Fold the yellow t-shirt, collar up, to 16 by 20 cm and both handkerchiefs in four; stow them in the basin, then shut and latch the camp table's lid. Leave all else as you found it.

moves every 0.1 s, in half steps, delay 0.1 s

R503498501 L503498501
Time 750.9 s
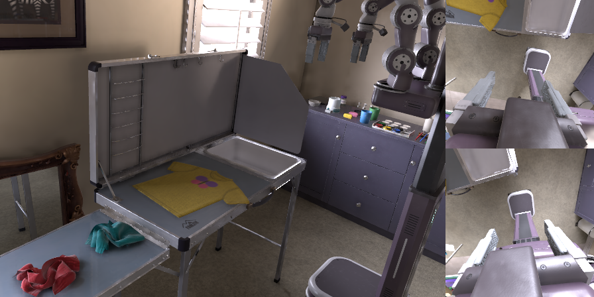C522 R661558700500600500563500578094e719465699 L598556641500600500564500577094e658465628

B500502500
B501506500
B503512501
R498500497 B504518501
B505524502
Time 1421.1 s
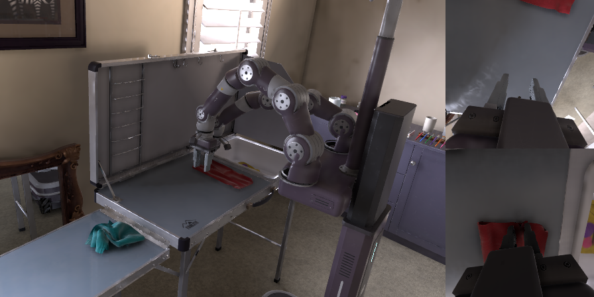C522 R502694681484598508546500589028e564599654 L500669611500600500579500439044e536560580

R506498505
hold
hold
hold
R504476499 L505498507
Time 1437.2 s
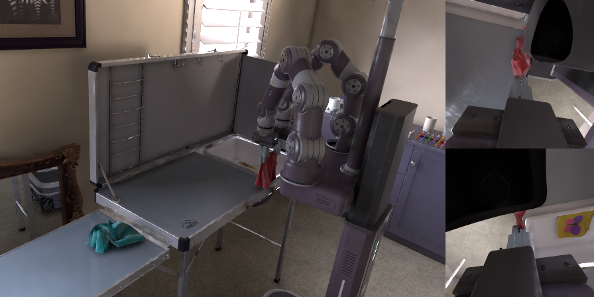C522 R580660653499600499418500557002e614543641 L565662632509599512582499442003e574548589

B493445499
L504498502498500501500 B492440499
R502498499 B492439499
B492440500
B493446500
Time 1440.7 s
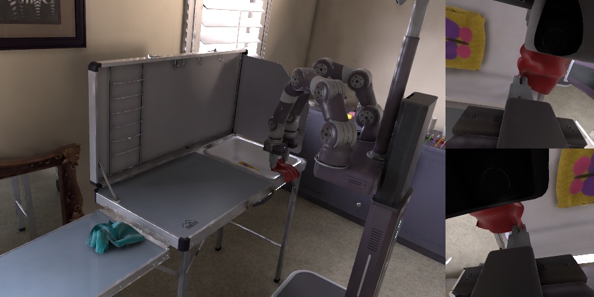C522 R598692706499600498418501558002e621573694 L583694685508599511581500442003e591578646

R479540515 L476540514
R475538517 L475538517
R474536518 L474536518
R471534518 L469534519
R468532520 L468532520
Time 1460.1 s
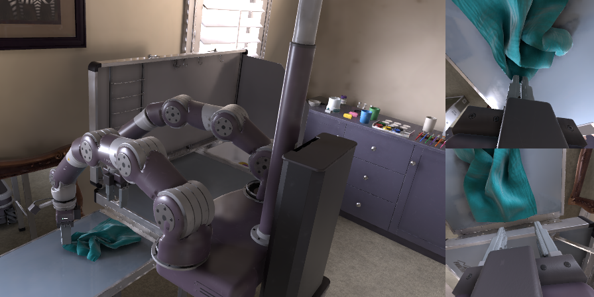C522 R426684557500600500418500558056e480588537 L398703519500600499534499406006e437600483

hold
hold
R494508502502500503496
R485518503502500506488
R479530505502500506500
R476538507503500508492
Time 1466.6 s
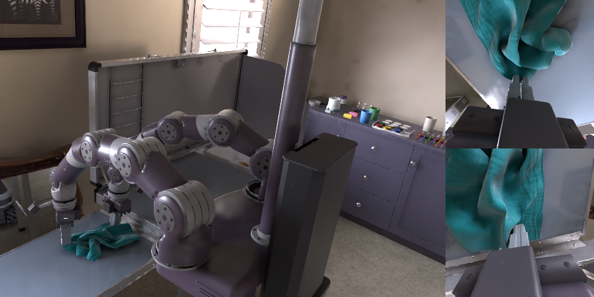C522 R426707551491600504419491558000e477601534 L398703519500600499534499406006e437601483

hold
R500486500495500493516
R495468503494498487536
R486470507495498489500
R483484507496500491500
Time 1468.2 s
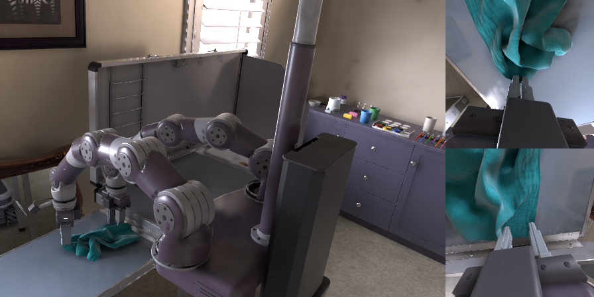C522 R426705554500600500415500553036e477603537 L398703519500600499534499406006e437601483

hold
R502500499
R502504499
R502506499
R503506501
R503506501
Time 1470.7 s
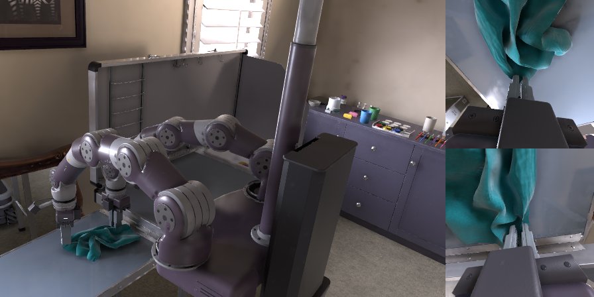C522 R426707554500600500416500554012e477606537 L398703519500600499534499406006e437601483

hold
R505506497500500500496
hold
hold
hold
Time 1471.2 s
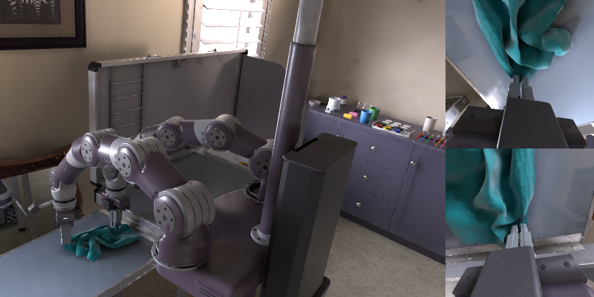C522 R426707554500600500416500554006e477606537 L398703519500600499534499406006e437601483

R504506499500500500495
hold
hold
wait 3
R506488498 L503486498
R505468497499502498500 L507472495503502501500
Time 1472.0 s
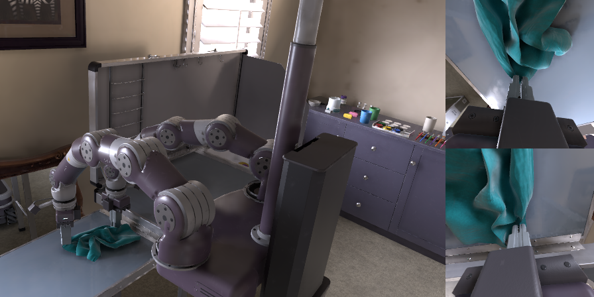C522 R426707554500600500416500554002e477605537 L398703519500600499534499406006e437600483

R505442497499504498500 L513456494503504501500
R508426494499504498500 L518446490500506500500
R510420493500504500500 L519440489500506500500
R512422492500504500500 L523440487500506500500
R515426490 L524438486500508500500
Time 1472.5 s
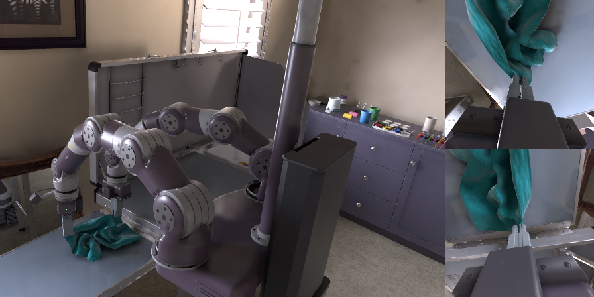C522 R428690553499600500417499556002e480588535 L401690517499600501530501404006e441584481

R519428489501502502500 L527436484501510502500
R526426485 L529430482504510502500
R534426482501500502500 L534430479502510503500
R539428478501500504500 L537430477501512502500
R542432476 L539430478501512502500
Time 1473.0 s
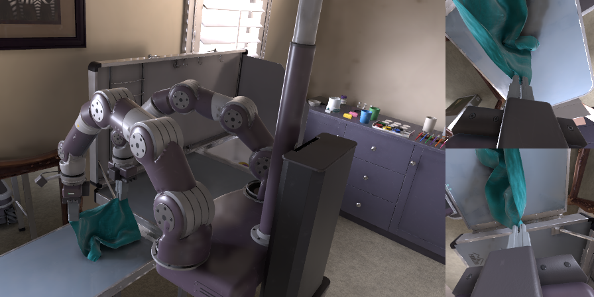C522 R434671549497600501418497557002e489569531 L409673512496600503521504402006e449566474

R542434476501500502500 L540432477501512502500
R543436478501500502500 L541434474501512502500
R545436477501500504500 L542438473502510503500
R545440477502500506500 L543440475505508504500
R546442475502500506500 L546442475505506504500
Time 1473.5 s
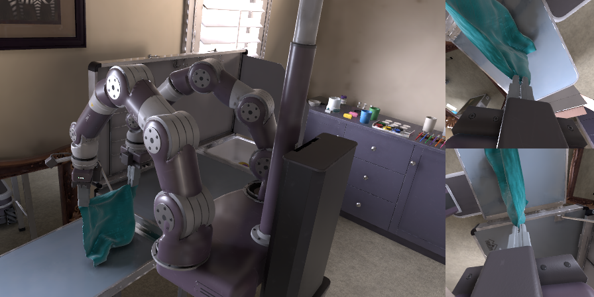C522 R445654543492600502418492557002e503552525 L419655505493600507510507401006e462550464

R548442474500500507500 L551444475503506505500
R551444475500500507500 L552446474503508505500
R555446474502500506500 L554448473506508505500
R557448473502500506500 L556450471506508505500
R556450471502500506500 L557452473505508504500
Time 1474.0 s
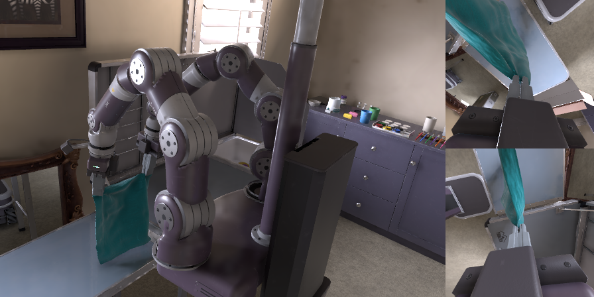C522 R459640537484599504419485557002e522540518 L432641498488598513503514401006e478539450

R547460477501500504500e541486486 L547460477502506503500e545474459
R536470485501500504500 L535472483501504502500
R519484492 L519486492
hold
L500498500500500500500
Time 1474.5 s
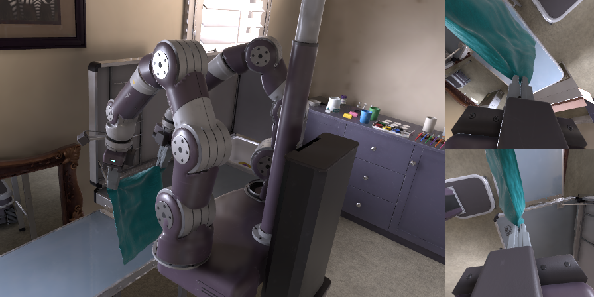C522 R468632532480598505420481557002e533536514 L442633493486598516499516401006e486535443

R500498500
hold
hold
hold
R502500499
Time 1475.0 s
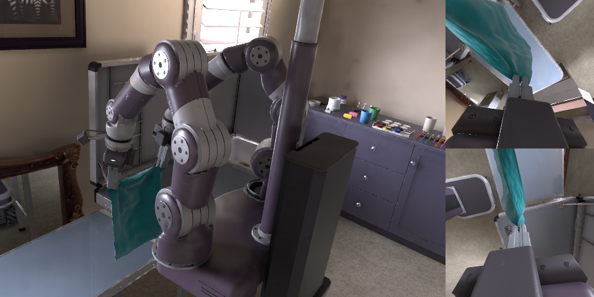C522 R468632532480598505420481557002e533536514 L441633493486598516499516401006e486535443

hold
hold
hold
hold
hold
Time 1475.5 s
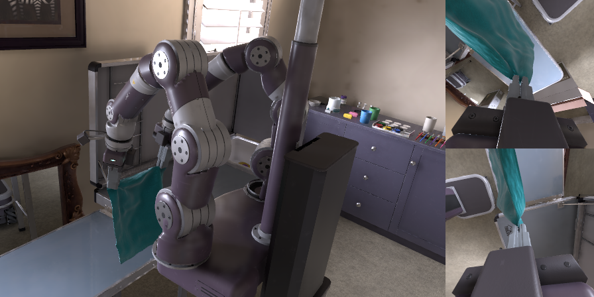C522 R468632532480598505420481557002e533536514 L441633493486598516499516401006e486535443

hold
hold
hold
hold
hold
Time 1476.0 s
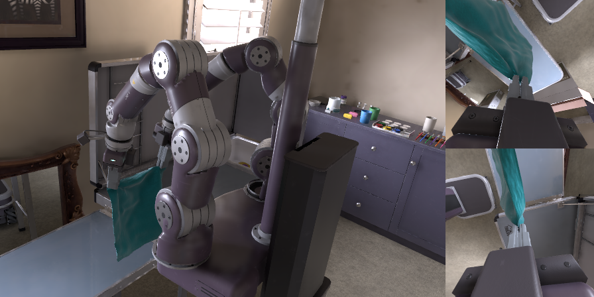C522 R468632532480598505420481557002e533536514 L441633493486598516499516401006e486535443

hold
hold
hold
hold
hold
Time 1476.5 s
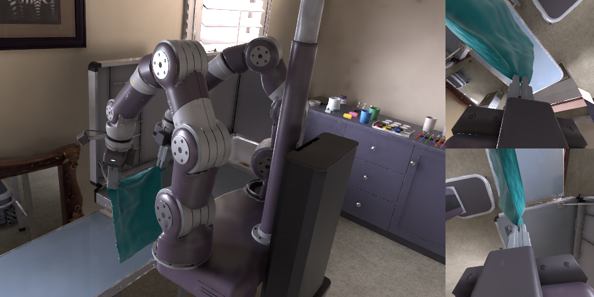C522 R468632532480598505420481557002e533536514 L441633493486598516499516401006e486535443

hold
hold
R513496491 L512498492
R525494483499500498500 L525496483499500498500
R538490474498500497500 L538494474498500497500
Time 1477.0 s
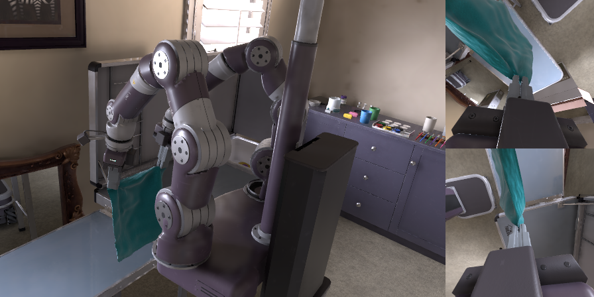C522 R470632531480598505420481557002e536535513 L443633492486598516499516401006e488534441

R546490468 L544494469498500497500
R541490472498500497500 L540494473498500497500
R531492478 L530496480498500497500
R518496490e512500496 L515498490e498476504
hold
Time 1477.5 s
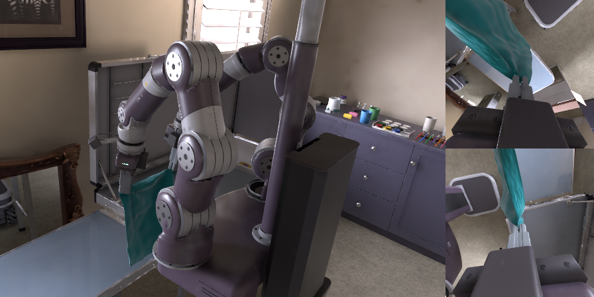C522 R480630524483598504420484557002e544534511 L452632486488598514499514401006e492531435

hold
hold
hold
hold
hold
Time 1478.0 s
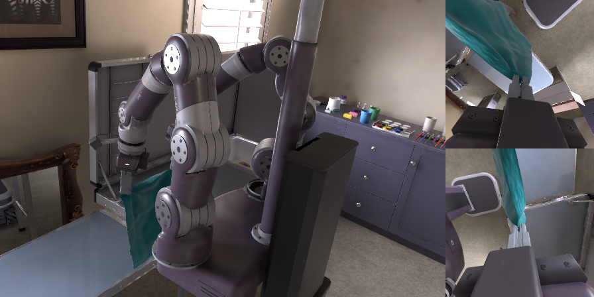C522 R480630524483599503420484557002e544534511 L452632486489598514499514401006e492531436

hold
hold
hold
B499496500
B498488500
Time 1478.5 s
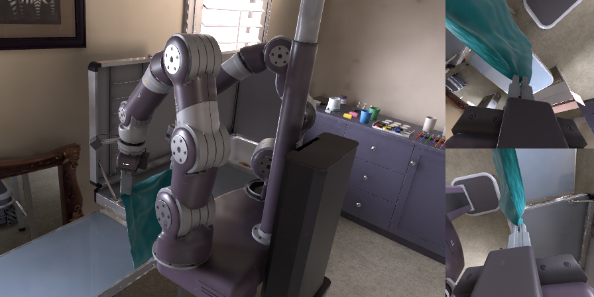C522 R480630524483599503420484557002e545534511 L452632486489598514499514401006e492531436

B496479500
B493469500
B491459500
B490451500
B489446500
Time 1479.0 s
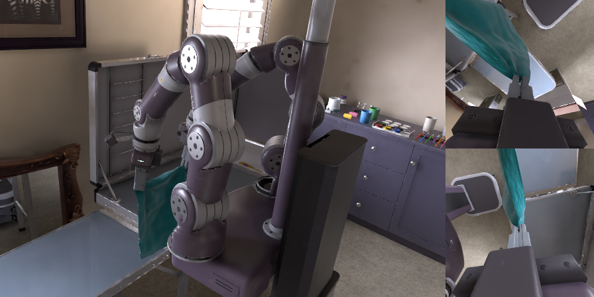C522 R491630536483599504420484557002e559534524 L464632497489598514499514401006e506531449

B488440500
B487437500
B486435500
B486434500
B487434500
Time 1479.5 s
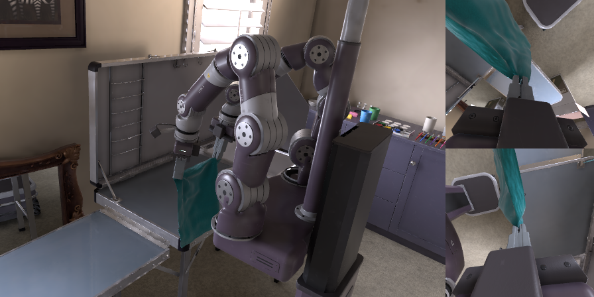C522 R517630559483599503420484557002e584534548 L489632520489598514499514401006e532531473

B487437500
B488441500
B489446500
B490453500
B492461500
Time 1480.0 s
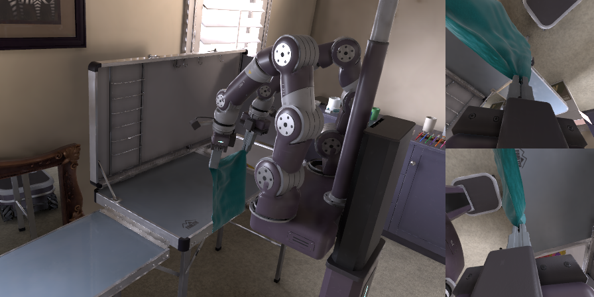C522 R541630582483598503420484557002e607534570 L513632543489598514499514401006e554531495

B494470500
B496479500
B498490500
hold
hold
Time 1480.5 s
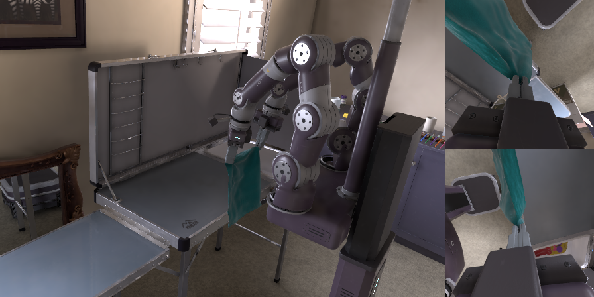C522 R550630590483598503420484557002e614534576 L522632552488598514499514401006e562531502

hold
hold
R503500501500500500500
hold
hold
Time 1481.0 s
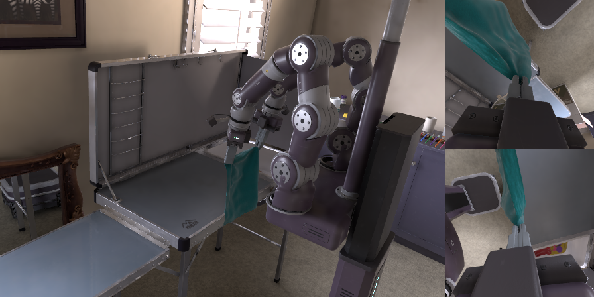C522 R549630590483599503420484557002e614534576 L522632551489598514499514401006e561531501

hold
hold
hold
hold
hold
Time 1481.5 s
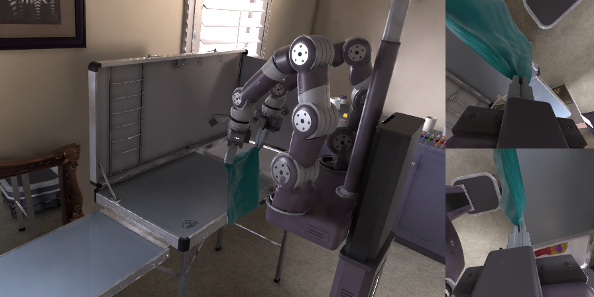C522 R549630590483599503420484557002e614534576 L522632551489598514499514401006e561531501

R501512502501500497500 L500512500499500498500
R501528502498500494500e467498508 L500528500495500496500
R501544502497500492500e449496511 L501544502494500495500e481500522
R502554503499500491500e468500507 L501554502493500493500e461510549
R502558503498500489500e435508515 L499556503490500492500e474504533
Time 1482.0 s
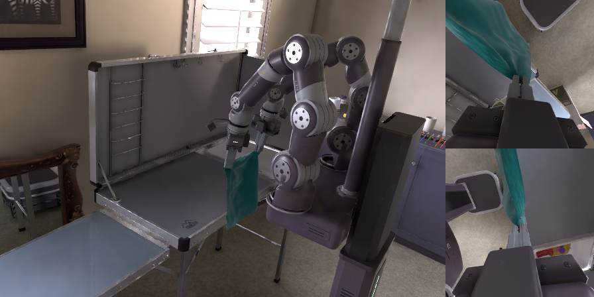C522 R550638590488599502419489557002e605535578 L522639551492599510499510401006e555532509

R503556505498500489500e450500512 L502554503490500492500e455518555
R502548503499502491500e446514513 L501548502493500493500e474506533
R501532502500500493500e470506506 L503534501495500496500e472514534
R504516499e479506505 L502518499e488504518
R504504499
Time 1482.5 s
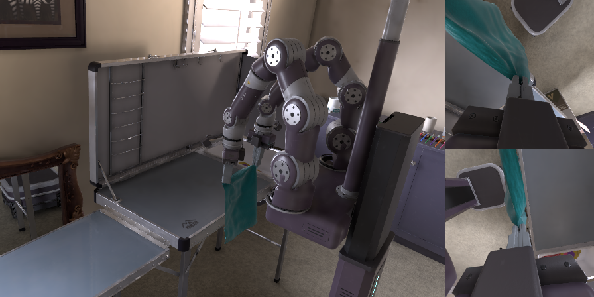C522 R549650591497600501418497557002e592538582 L522652552498600502500502400006e547536520

L503498498
hold
hold
hold
hold
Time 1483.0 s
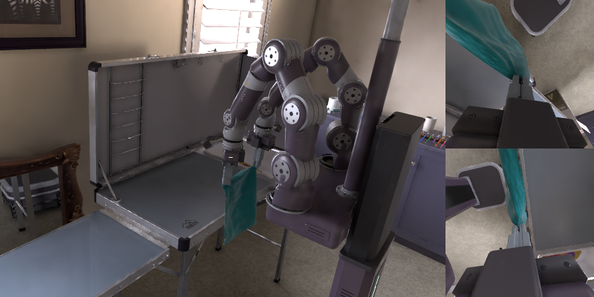C522 R550650591497600501418497557002e592537582 L522652552498600503500503400006e547536520

hold
hold
hold
hold
hold
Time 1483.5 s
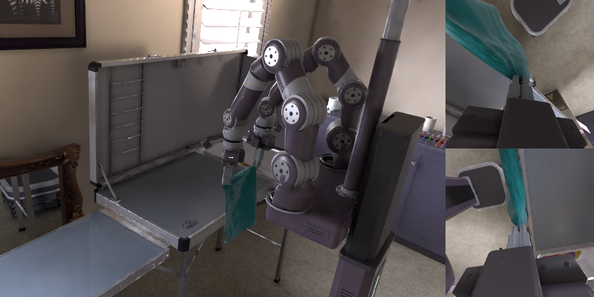C522 R550650591497600501418497557002e592537582 L522652552498600503500503400006e547536520

hold
B504500500
B515500500
B530500500
B540500500
B541500500
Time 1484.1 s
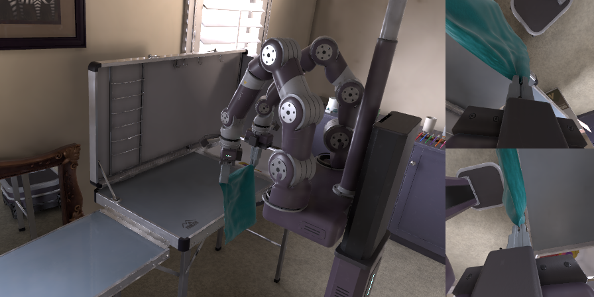C522 R544650595496600502418496557002e583538588 L516651556497600503500503400006e538536526

B533500500
B517500500
hold
hold
hold
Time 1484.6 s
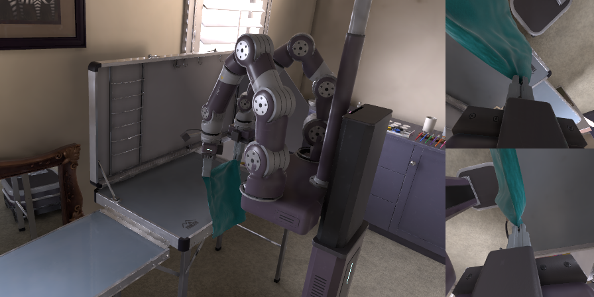C522 R534650602496600501418496557002e576537593 L506652563497600503500503400006e531536530

hold
hold
hold
hold
hold
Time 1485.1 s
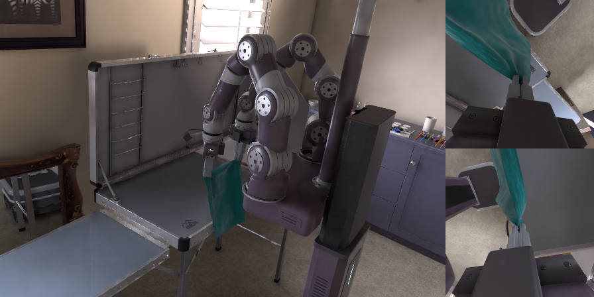C522 R533650603497600501418497557002e576537593 L505652563498600502500502400006e531536531

hold
hold
hold
hold
hold
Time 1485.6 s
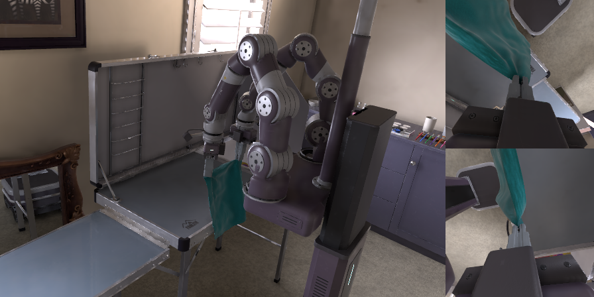C522 R534650603497600501418497557002e576537593 L506652563498600503500503400006e531536531

hold
hold
hold
R492504506 L492504506
R482510512499500498500 L480508514499500498500
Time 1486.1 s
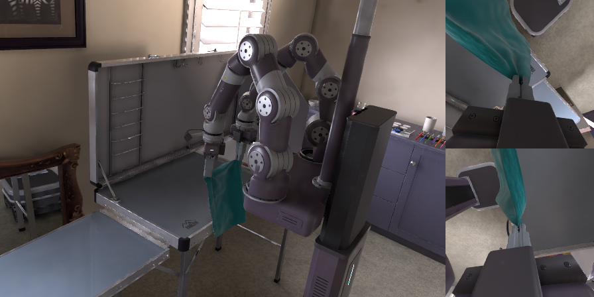C522 R534650603497600501418497557002e575538593 L506652563497600503500503400006e530537532

R471516522 L470516520
R463520528501500497500 L463520528499500498500
R462522529501500497500 L462522529497500499500
R464522525499500498500 L462520526
R464524525 L464522525500500500500
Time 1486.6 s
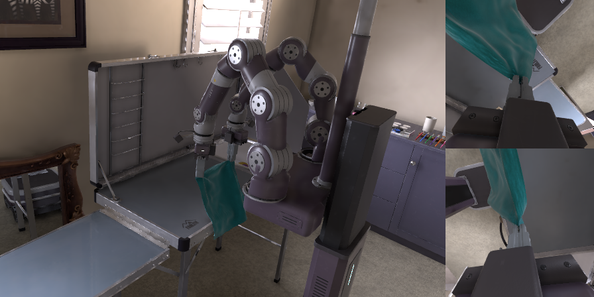C522 R524656609500600500418500557002e564544598 L497657570500600500500500400006e521543540

R467524525 L465524524
R467526525 L465526524500500500500
R465526524 L464526525
R465528524 L464528525
R465528524 L465528524
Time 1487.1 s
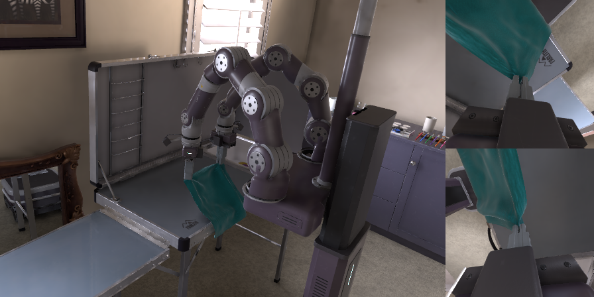C522 R514663616500600500418500557002e554552604 L487665577501600499500499400006e512551547

R465530524 L467528523
R468530524 L466528521
R468530524 L466530521
R465528524 L465530524
R465528524 L465530524
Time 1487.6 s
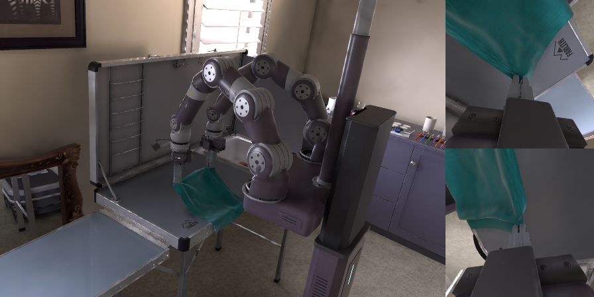C522 R505672623500600499418500557002e546562609 L477673584501600499500499400006e505561553

R467530523 L467528523
R467532523 L467528523
R468530524 L467530523
R468530524 L467530523
R467530523 L465528524
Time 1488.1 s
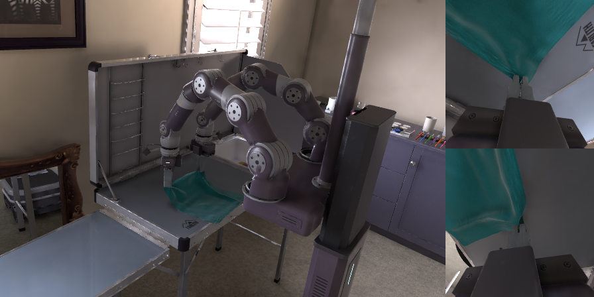C522 R495680630500600500418500557002e539574613 L467682590501600499500499400006e498573558

R467528523 L465528524
R465526524 L465526524
R464526525 L465526524
R467524525 L465524524
R473520521 L470518520
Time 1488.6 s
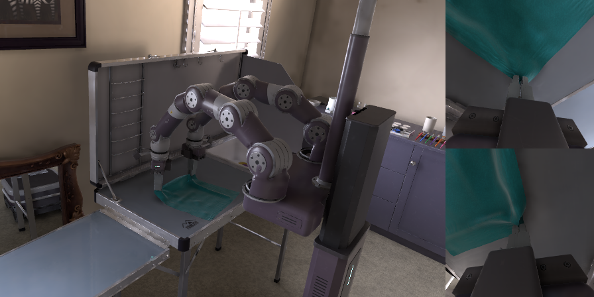C522 R485688637500600499418500557002e534587617 L458690597501600499500499400006e493586562

R479514515 L479512515
R490506507 L490504507
R500500500502502499500 L498500501
R502496499
R502498499500500500500
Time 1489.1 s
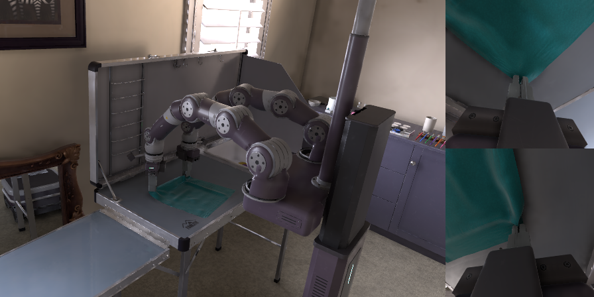C522 R481691640500600500418500558002e532592618 L453693600500600500500500400006e492591562

hold
hold
R502508503 L498508497
R502516506 L495518496
R501512504
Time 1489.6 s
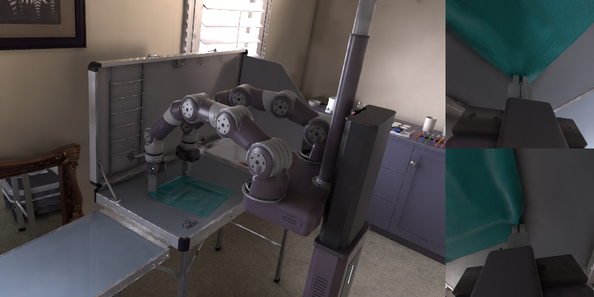C522 R481693640500600500418500558002e532594619 L453694600500600500500500400006e491593562

L501502497
hold
hold
hold
hold
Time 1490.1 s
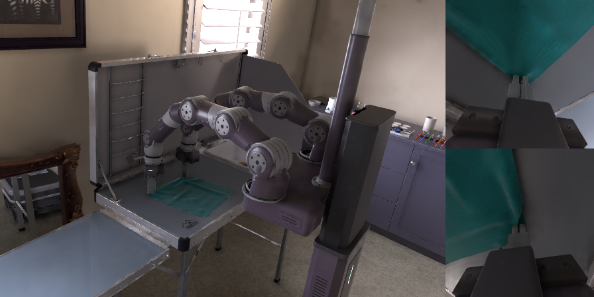C522 R481694641500600500418500558002e532595619 L453695600500600500500500400006e491593562

L502500499
R503500501 L502500499
R504502499 L502500499
R503502498 L502502499
R502502499
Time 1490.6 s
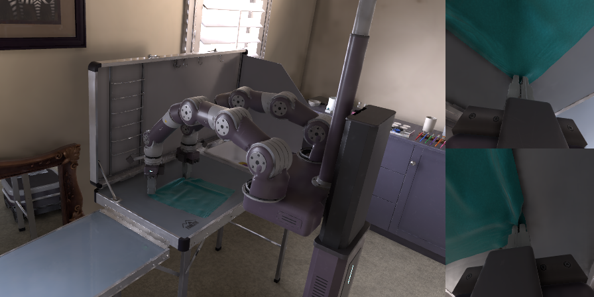C522 R481694641500600500418500558002e532595619 L453696600500600500500500400006e491594562

R502502499 L501500497
R501502502500500500510 L499498496500500500510
R501500504500500500507 L498494494500500500503
R499498506500500500505 L497494492500500500511
R498498504 L499498491
